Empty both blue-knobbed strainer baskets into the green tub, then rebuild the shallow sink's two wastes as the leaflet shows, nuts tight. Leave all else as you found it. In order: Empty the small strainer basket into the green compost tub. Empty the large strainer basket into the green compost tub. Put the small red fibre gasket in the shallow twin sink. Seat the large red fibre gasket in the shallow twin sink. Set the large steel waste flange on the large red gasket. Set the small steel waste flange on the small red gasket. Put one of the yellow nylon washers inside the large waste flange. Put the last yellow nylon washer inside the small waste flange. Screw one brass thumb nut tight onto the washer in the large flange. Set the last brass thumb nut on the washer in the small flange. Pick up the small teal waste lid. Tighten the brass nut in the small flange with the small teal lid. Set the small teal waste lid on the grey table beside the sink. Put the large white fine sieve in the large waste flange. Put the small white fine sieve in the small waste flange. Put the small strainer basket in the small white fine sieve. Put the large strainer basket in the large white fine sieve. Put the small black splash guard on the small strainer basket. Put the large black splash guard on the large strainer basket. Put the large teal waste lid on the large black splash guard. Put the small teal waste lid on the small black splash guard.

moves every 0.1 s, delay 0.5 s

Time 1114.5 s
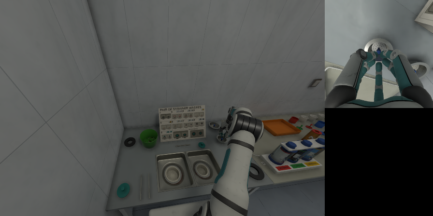C535 R632680407500600500537500593018t500483647i517494647m510514647r490514647l483495647e582578327

R499506498
R499510498
R499513498
R499514498
R499512499
R499509499
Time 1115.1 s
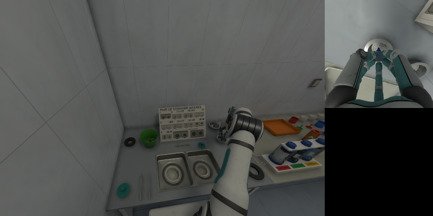C535 R631680407500600500537500593018t500483647i517494647m510514647r490514647l483495647e582578327

R499507499
hold
R499501499
Rt500502500i499501500m499498500r501499500l501501500
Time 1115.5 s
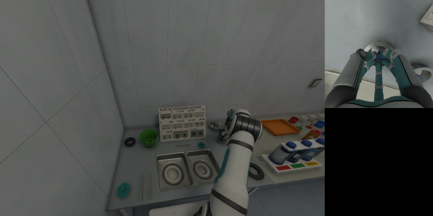C535 R631687406500600500537500593018t500483647i517494647m510514647r490514647l483495647e583580328

Rt500505500i496501500m497495500r503496500l504502500
Rt500505500l504501500
Rt500506500i496501501r502498500l505501500
Rt500502499i499501499m497497498r502498499l503501499
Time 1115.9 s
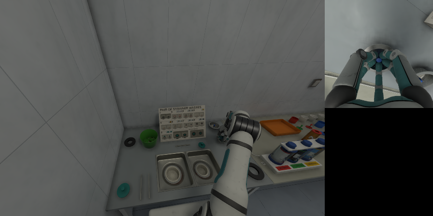C535 R631690406500600500537500593018t500483647i515495646m510514647r490514647l484495647e583582329

Rt500505497i494502496m494493495r505493496l507502496
R500499499t500507495i491503493m492490492r506490493l510503493
R500496499i491503495m493491493r506491494
R500493499i492503495
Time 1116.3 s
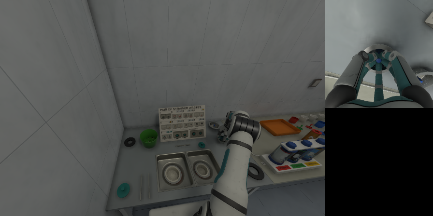C535 R631690406500600500537500593012t500487647i513496647m509511648r491512647l487496647e583582329

R499488499r506493495l509504495
R499485499
R499487499
R499491499
R500494499
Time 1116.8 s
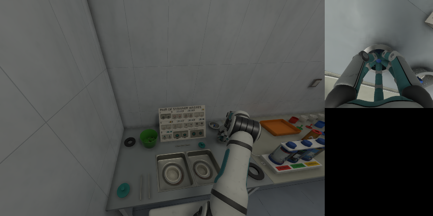C535 R631690406500600500537500593010t500488647i512496646m508510647r492511647l488496646e583582329

hold
hold
R499499499
hold
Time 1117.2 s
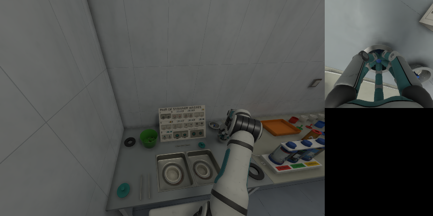C535 R631685406500600500537500593010t500488647i512496646m508510647r492511647l487496646e582579328

R497497497
R493496493
R485497485
R478499478
R470500471
